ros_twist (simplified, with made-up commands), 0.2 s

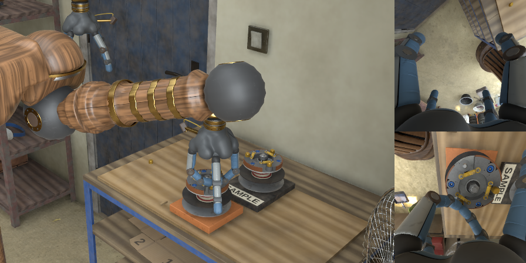R 430 -464 137, 0 0 -100, 56 -83 0, 0, tips 0 -8 162, 146 0 157, 0 10 162, -144 0 159. L 665 186 312, 0 0 -100, 0 -100 0, 195, tips 0 110 179, 110 0 179, 0 -110 179, -110 0 179. Camera -689 -1042 900, 79 44 -43, 50 -87 2

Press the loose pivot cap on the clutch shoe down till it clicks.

right_twist: {linear: {x: -0.001, y: -0.002, z: 0.018}, angular: {x: 0.00, y: 0.00, z: 0.00}}
right_gripper: {position: 0.020}
right_thumb: {thumb_x: 0.000, thumb_y: -0.037, thumb_z: 0.002}
right_index: {index_x: 0.000, index_y: 0.000, index_z: 0.000}
right_middle: {middle_x: 0.000, middle_y: 0.032, middle_z: 0.003}
right_ring: {ring_x: 0.000, ring_y: 0.000, ring_z: 0.000}
left_twist: {linear: {x: 0.000, y: -0.003, z: 0.000}, angular: {x: 0.00, y: 0.00, z: 0.00}}
left_gripper: {position: 0.195}
left_thumb: {thumb_x: 0.000, thumb_y: 0.000, thumb_z: 0.000}
left_index: {index_x: 0.000, index_y: 0.000, index_z: 0.000}
left_middle: {middle_x: 0.000, middle_y: 0.000, middle_z: 0.000}
left_ring: {ring_x: 0.000, ring_y: 0.000, ring_z: 0.000}
